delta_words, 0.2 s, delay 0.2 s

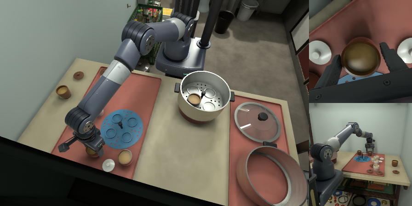R -250 693 187, -9 99 -14, -86 0 51, 69. Base. Camera 738, 1 86 52, 100 -1 0

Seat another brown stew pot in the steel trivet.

R down 4 tipaway 0 close 20 B500500500
